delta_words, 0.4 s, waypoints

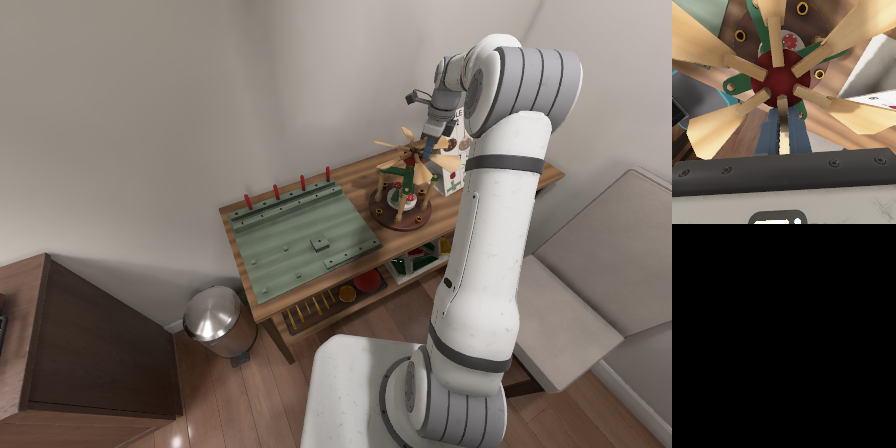R 274 508 660, 0 100 0, 50 0 87, 9. Camera 776, 0 79 61, 100 0 0

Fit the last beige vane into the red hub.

R down 3 near 1 tipaway 0 open 10
